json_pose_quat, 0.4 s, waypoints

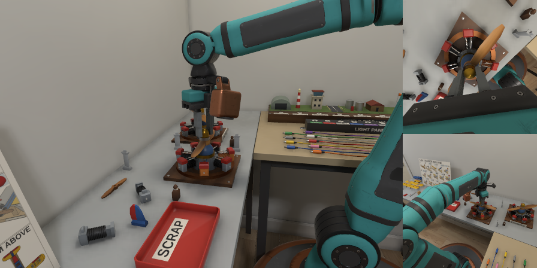R 318 295 117, 0 0 -100, 20 -98 0, 26. Camera -307 548 341, 88 -34 -32, -37 -93 -3
{"arm": {"position": [0.318, 0.295, 0.117], "rotation": [0.002, -0.995, -0.102, 0.002], "gripper": 0.026}}

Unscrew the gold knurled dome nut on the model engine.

{"arm": {"position": [0.318, 0.294, 0.117], "rotation": [0.000, -0.955, -0.295, -0.001], "gripper": 0.041}}
